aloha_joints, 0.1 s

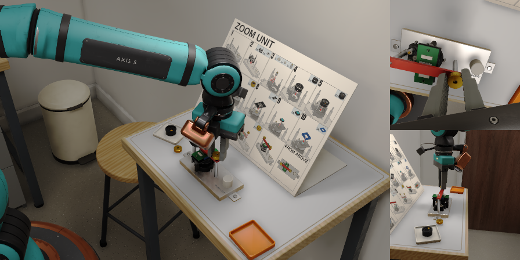R joints 38 -1 109 0 73 122, 511 -353 89, 0 0 -100, 33 -94 0, 20. Camera -96 -921 814, 54 57 -62, 72 -69 -1
[0.666, -0.020, 1.894, 0.000, 1.267, 2.136, 0.18]

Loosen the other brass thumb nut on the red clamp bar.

[0.666, -0.020, 1.892, -0.001, 1.268, 1.473, 0.00]
